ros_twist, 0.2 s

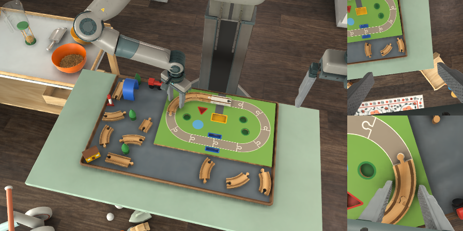R 356 -168 41, 0 1 -100, -47 -88 0, 52. L 648 281 550, 0 0 -100, 0 100 0, 128. Base. Camera 1173 9 1203, -53 -12 -84, -22 98 -1

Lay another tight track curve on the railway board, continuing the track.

right_twist: {linear: {x: 0.046, y: -0.104, z: 0.154}, angular: {x: 0.00, y: 0.00, z: -0.32}}
right_gripper: {position: 0.056}
left_twist: {linear: {x: 0.000, y: 0.000, z: 0.000}, angular: {x: 0.00, y: 0.00, z: 0.00}}
left_gripper: {position: 0.128}
cmd_vel: {linear: {x: 0.000, y: 0.000}, angular: {z: 0.00}}
